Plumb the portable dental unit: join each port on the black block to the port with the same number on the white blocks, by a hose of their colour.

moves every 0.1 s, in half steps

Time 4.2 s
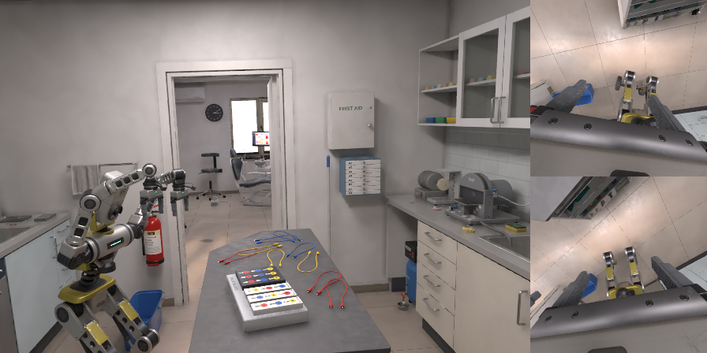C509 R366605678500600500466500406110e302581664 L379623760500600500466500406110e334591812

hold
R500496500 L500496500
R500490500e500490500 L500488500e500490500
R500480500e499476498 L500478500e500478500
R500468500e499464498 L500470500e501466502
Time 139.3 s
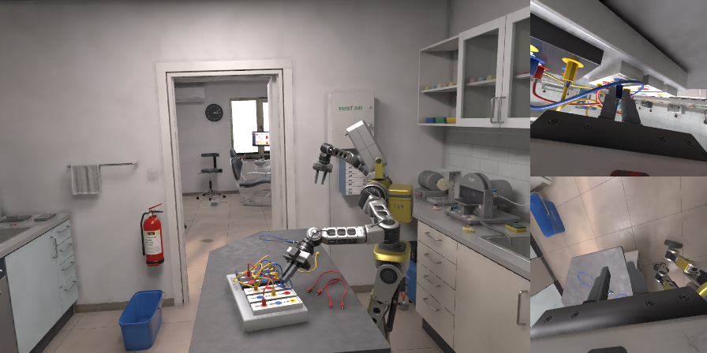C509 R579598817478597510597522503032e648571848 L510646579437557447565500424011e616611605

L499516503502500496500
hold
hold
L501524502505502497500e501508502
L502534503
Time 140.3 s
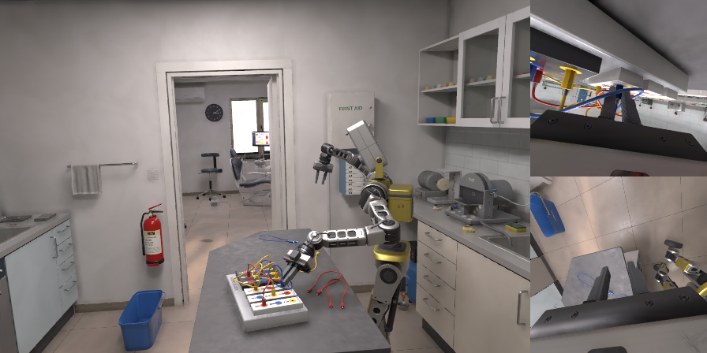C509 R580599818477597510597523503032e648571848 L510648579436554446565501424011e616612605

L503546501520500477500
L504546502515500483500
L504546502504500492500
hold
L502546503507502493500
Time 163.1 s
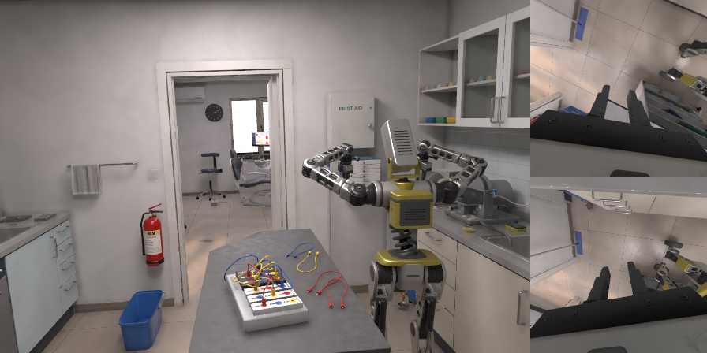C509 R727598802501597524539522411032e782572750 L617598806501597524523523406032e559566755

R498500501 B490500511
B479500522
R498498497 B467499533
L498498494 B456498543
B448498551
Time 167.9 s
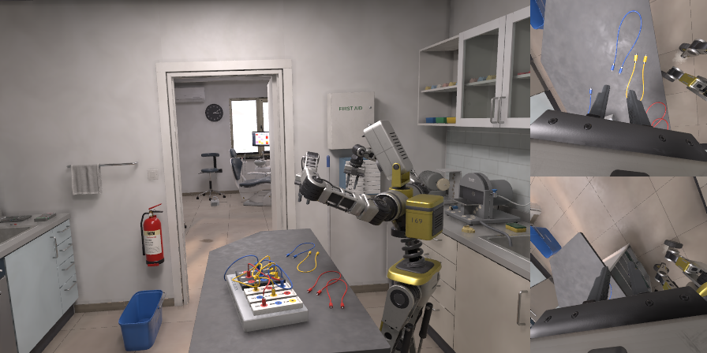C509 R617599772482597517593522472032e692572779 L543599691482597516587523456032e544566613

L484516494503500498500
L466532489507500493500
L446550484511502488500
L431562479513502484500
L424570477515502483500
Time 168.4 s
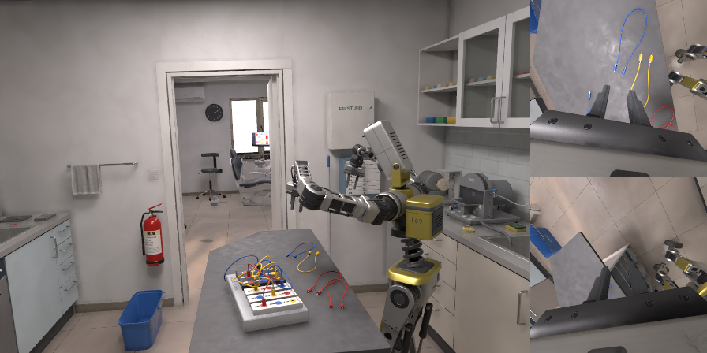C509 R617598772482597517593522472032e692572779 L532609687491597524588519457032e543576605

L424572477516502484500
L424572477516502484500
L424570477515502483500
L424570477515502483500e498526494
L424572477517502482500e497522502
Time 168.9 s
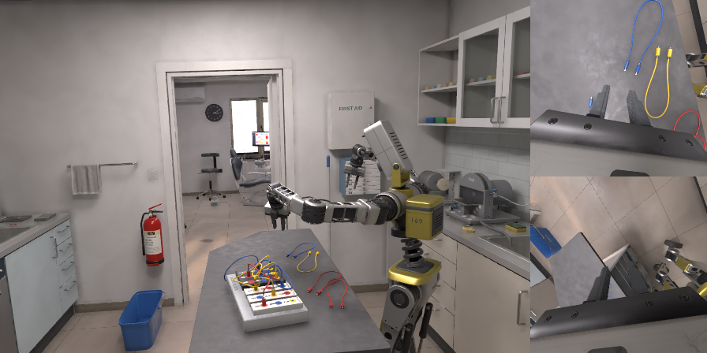C509 R617598772482597517593522472032e692572779 L510629681508592538590510457032e543587599

L424570477516504484500
L424570477514504486500
L428566479513502487500
L433564480509500489500
L446560484508500490500
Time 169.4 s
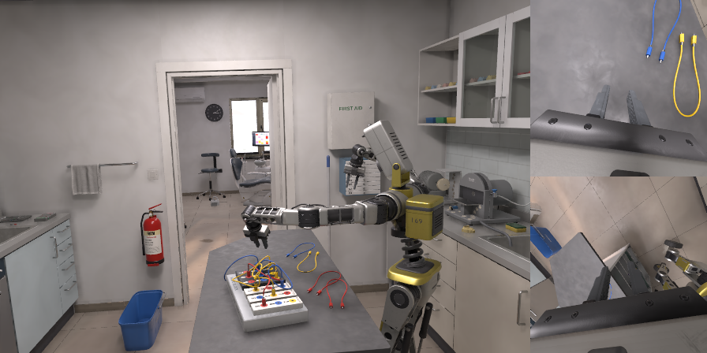C509 R617598772482597517593522472032e692572779 L490648675522584549590502456032e539596609

L458558487506500494500
L471550493503500498500
L485538496502500499500
L496522498
L499508498
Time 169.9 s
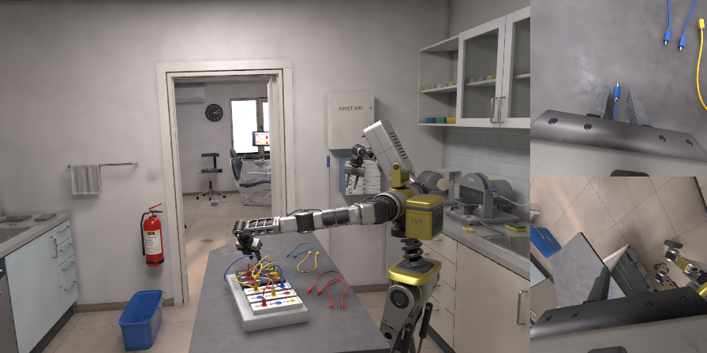C509 R617598772482597517593522472032e692572779 L484660673526582552590500456032e537603621

hold
hold
L498510501500494500500
L499520498500490500500
L499526498500490500500
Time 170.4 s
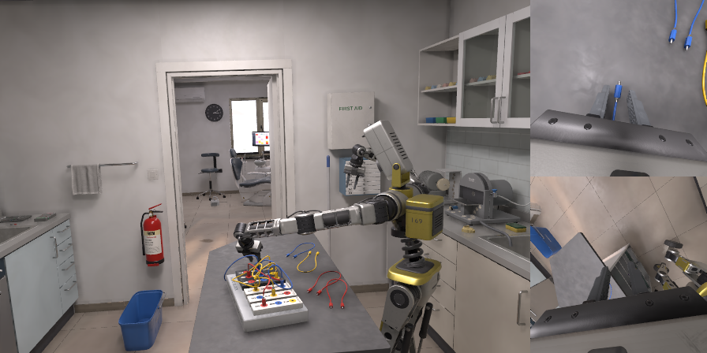C509 R617598772482597517593522472032e692572779 L483663672523582553592500460032e537604620

L500526500
L501520502500498500500
L500512500
L500506500
hold
hold
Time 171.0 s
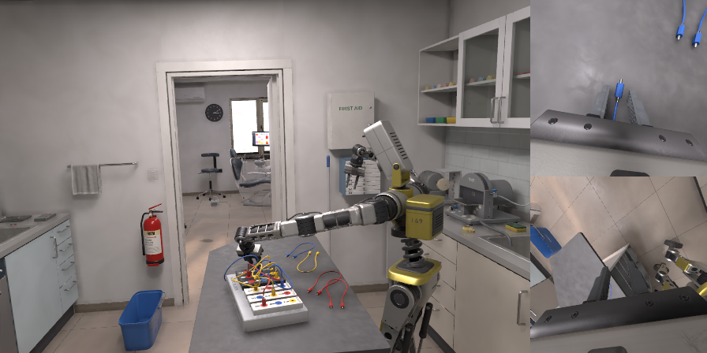C509 R617598772482597517593522472032e692572779 L483666673522582553592500462032e538606619

L500502500500500500468
hold
hold
hold
hold
hold
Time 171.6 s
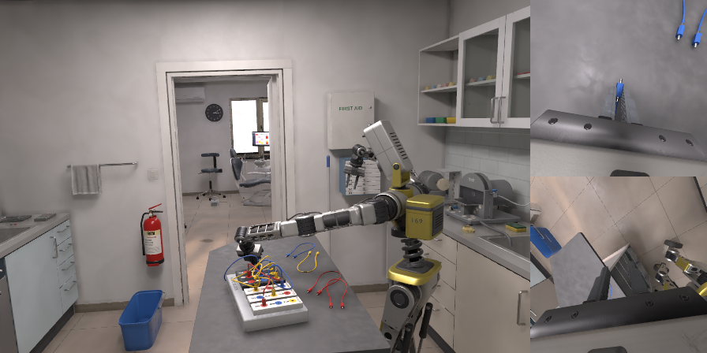C509 R617598772482597517593522472032e692572779 L483666673522582553592500462011e538606619

L500478500
L501450497498500501500e500466478
L504422481497502507500e504450452
L508404461495504511500e512446432
L512402439491506516500
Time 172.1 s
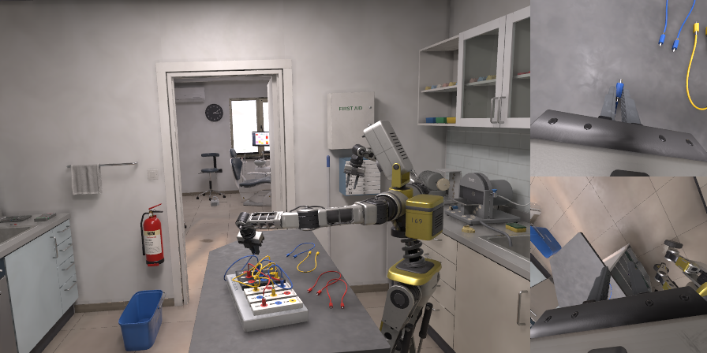C509 R617598772482597517593522472032e692572779 L485648667518585550591505460011e539597609

L512410425488506522500
L514420413485508524500
L515426411483508526500
L516438405480510528500
L514450399480510531500
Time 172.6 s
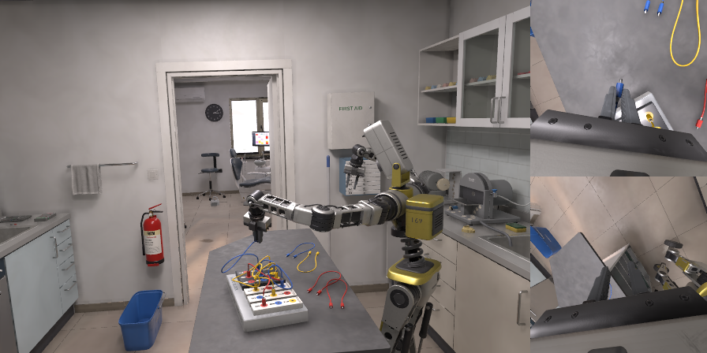C509 R617599772482597516593522472032e692571779 L488628642497593536585521451011e549591587

L512464396475510531500
L512474396471510532500
L512482396467510534500
L511490394466510535500
L511494394465510533500e556536455
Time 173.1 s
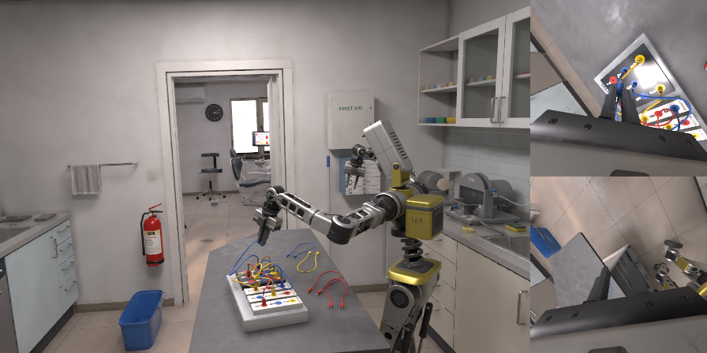C509 R617598772482597516593522472032e692571779 L492622612468594510570530436011e562597571

L511498394464510532500e557540459
L512502396462508530500e564540462
L512504393461508528500
L514508392460508527500
L518512391461506524500
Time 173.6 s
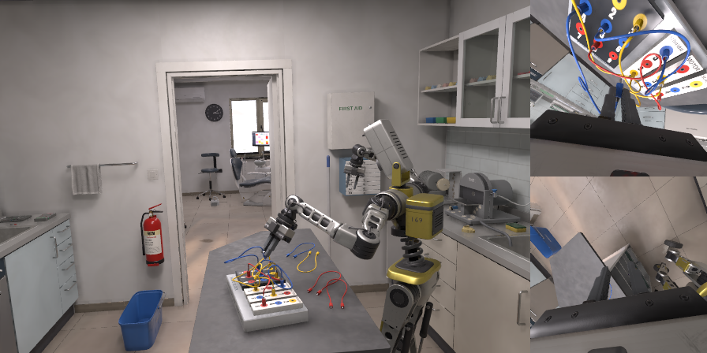C509 R617599772482597517593522472032e693571780 L495623582443580481557521421011e581607560

L521514392463506520500
L526520391466506518500e590528480
L529530393470506516500e590528487
L531542399472504512500e592528493
L529550418477502508500e575522500
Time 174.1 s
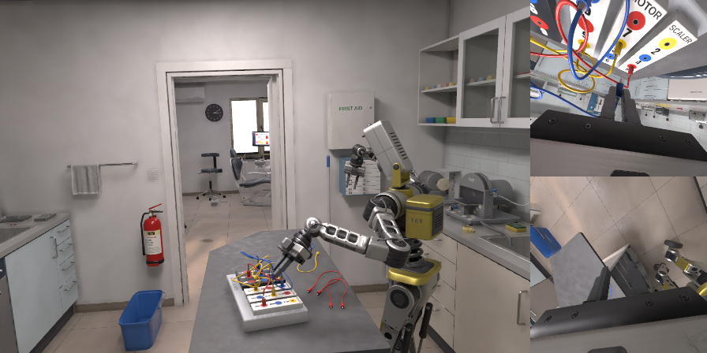C509 R617598772482597517593522472032e692572779 L503632553431562462551504414011e606614555

L523554441484502506500e554520505
L513548465491502504500e531516506
L504538485e513514505
L502522496
hold
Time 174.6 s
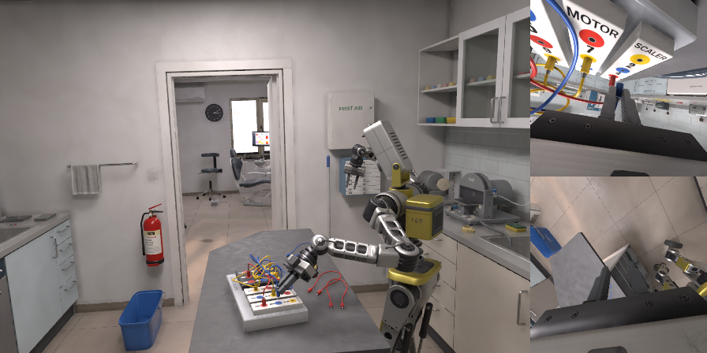C509 R617598772482597517593522472032e692572779 L505641547429558460550500413011e615619556

L500500500
hold
hold
L498508501
L498516501
L500516500
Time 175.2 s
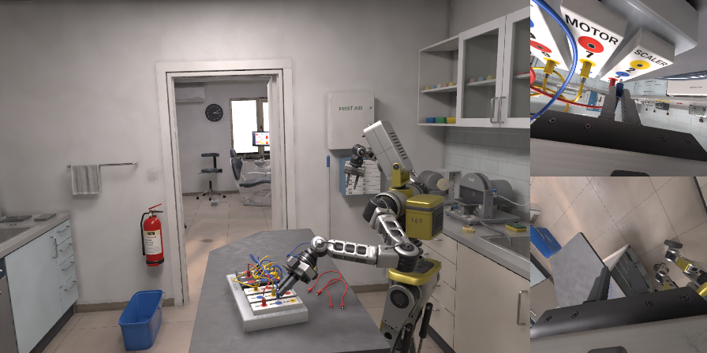C509 R617598772482597517593522472032e692572779 L505643547429558460550500413011e615619556

L500514500
L500514500
L500512500502500499500
L500514500502500496500
L500516500
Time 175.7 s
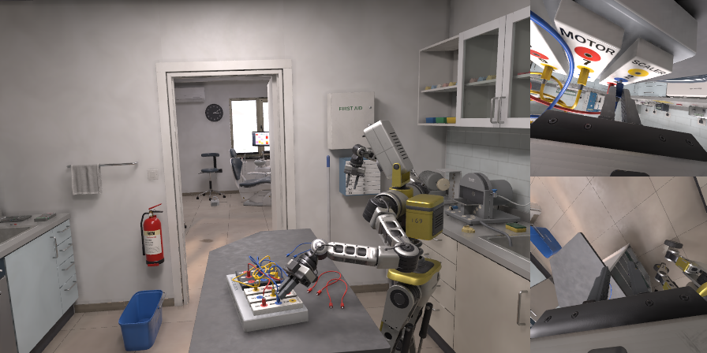C509 R618598772482597517593522472032e692572779 L505646547430558459550500413011e615619557

L500516500
hold
L500514500
hold
L500516500
L501524502504500495500
L501534502506500494500
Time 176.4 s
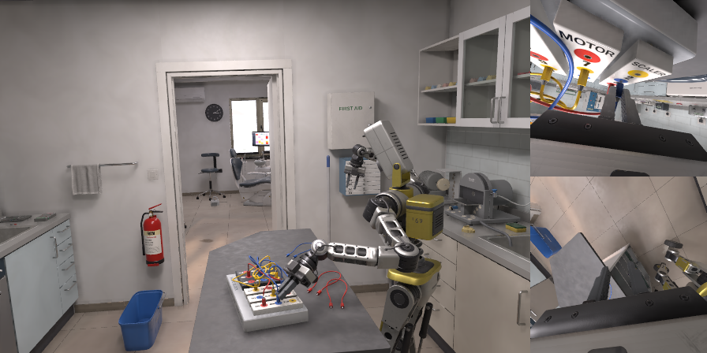C509 R618599772482597516593522472032e692572779 L505646547429558459550500413011e615619557

L503542501506500491500e495488496
L503546501e496480493
L504544502503500493500e499488496
L504548502504500495500e501492497
L503550501510500483500e487470492
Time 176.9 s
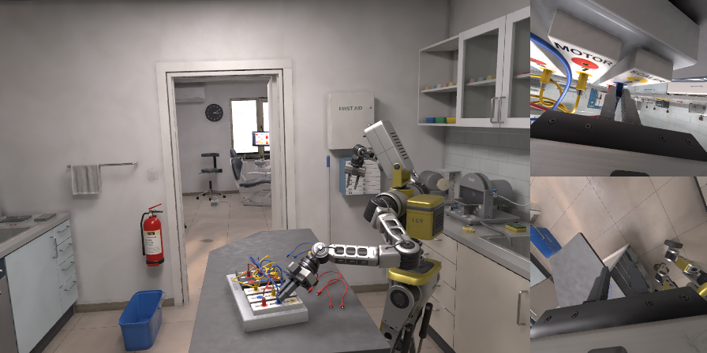C509 R618599772482597516593522472032e692572779 L505647547427554458550500413011e615617556

L502550499517500472500e473458489
L502548499512500478500e481476493
L503548501505498489500e494498499
L501548502504500492500
hold
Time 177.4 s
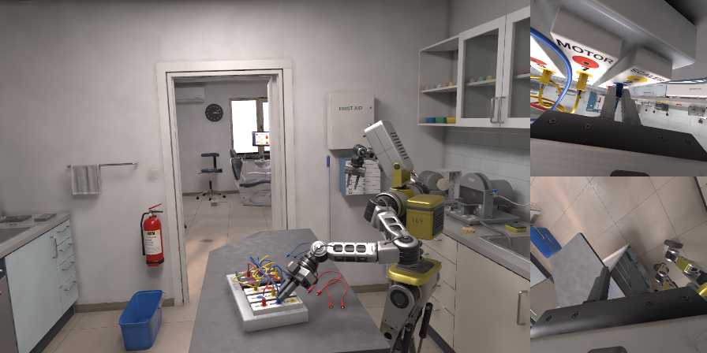C509 R618599773482597516593522472032e692572779 L505648547429558459550500413011e614613555

hold
L501534502506500491500
L500520500504500495500
L500506500501500497500
L500496500500500500500e498500501
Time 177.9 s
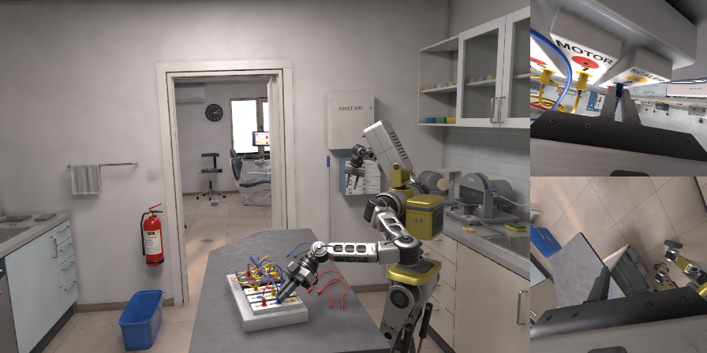C509 R618599772482597517593522472032e692572779 L505648547429557459550500413011e615612555

L498494501e498502501
hold
hold
hold
L500494500499500503512
hold
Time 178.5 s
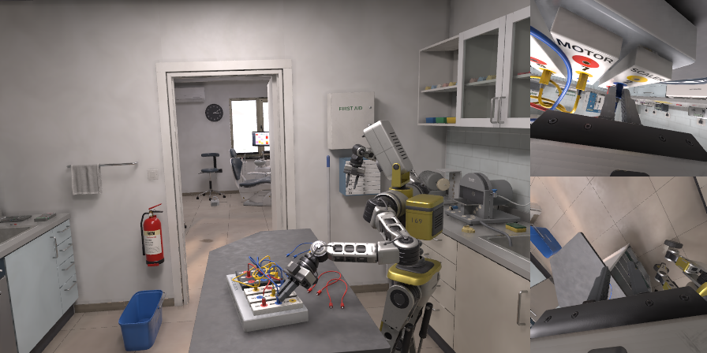C509 R617598772482597517593522472032e692571779 L505647547429558459550500413017e615612555

hold
hold
L508494504
L523476513
L534452525501500497500e523484499
